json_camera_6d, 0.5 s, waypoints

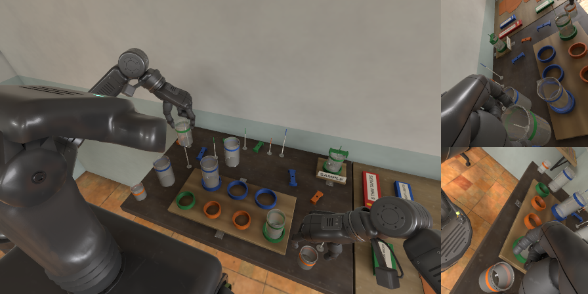R 223 252 538, 6 73 68, -92 -23 32, 39, tips 16 10 124, 15 83 125, 6 44 74, -10 40 66, -21 39 59. L -121 -71 703, 5 73 69, -99 -5 13, 28, tips 15 -17 125, 15 -74 125, 6 -45 63, -10 -43 56, -22 -42 51. Base. Camera 652, -6 -73 -68
{"right": {"position": [0.223, 0.252, 0.538], "rotation": [-0.389, 0.641, -0.662, -0.920, -0.226, 0.321], "gripper": 0.039, "thumb": [0.016, 0.010, 0.124], "index": [0.015, 0.083, 0.125], "middle": [0.006, 0.044, 0.074], "ring": [-0.010, 0.040, 0.066], "little": [-0.021, 0.039, 0.059]}, "left": {"position": [-0.121, -0.071, 0.703], "rotation": [-0.124, 0.686, -0.717, -0.991, -0.048, 0.125], "gripper": 0.028, "thumb": [0.015, -0.017, 0.125], "index": [0.015, -0.074, 0.125], "middle": [0.006, -0.045, 0.063], "ring": [-0.010, -0.043, 0.056], "little": [-0.022, -0.042, 0.051]}, "base": [0.000, 0.000, 0.000]}

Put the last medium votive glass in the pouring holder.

{"right": {"position": [0.223, 0.252, 0.538], "rotation": [-0.389, 0.641, -0.662, -0.920, -0.225, 0.322], "gripper": 0.039, "thumb": [0.016, 0.009, 0.124], "index": [0.015, 0.083, 0.125], "middle": [0.006, 0.044, 0.074], "ring": [-0.010, 0.040, 0.066], "little": [-0.021, 0.039, 0.059]}, "left": {"position": [-0.127, 0.040, 0.648], "rotation": [-0.296, 0.659, -0.692, -0.954, -0.161, 0.254], "gripper": 0.012, "thumb": [0.016, -0.034, 0.122], "index": [0.017, -0.057, 0.122], "middle": [0.006, -0.044, 0.063], "ring": [-0.010, -0.043, 0.056], "little": [-0.021, -0.041, 0.052]}, "base": [0.000, 0.000, 0.000]}
